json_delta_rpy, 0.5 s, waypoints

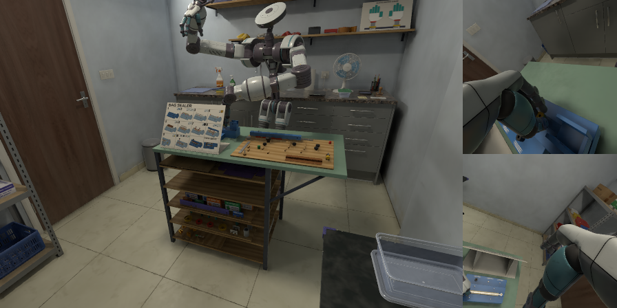R 649 -220 1495, 0 0 -100, 100 0 0, 119, tips 21 -14 152, 30 130 154, 6 130 155. L 628 -12 913, 0 -1 -100, 29 96 -1, 9, tips 23 -42 153, 34 -71 154, 9 -73 154. Base. Camera 1834 1043 1395, -70 -58 -41, -63 78 -4

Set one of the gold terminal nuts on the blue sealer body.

{"right": {"position": {"x": 0.7, "y": -0.3, "z": -0.6}, "thumb": {"thumb_x": 0.0, "thumb_y": 0.1, "thumb_z": 0.0}}, "left": {"position": {"x": -1.1, "y": -0.4, "z": 3.1}, "rotation": {"roll": 0.4, "pitch": -0.3, "yaw": 33.4}, "grip": 0.11, "thumb": {"thumb_x": 0.5, "thumb_y": 1.5, "thumb_z": -0.5}, "index": {"index_x": 0.4, "index_y": -2.8, "index_z": 0.4}, "middle": {"middle_x": 0.1, "middle_y": -2.4, "middle_z": 0.3}}, "base": {"forward": 0.1, "left": 0.0, "turn_left": 0.0}}
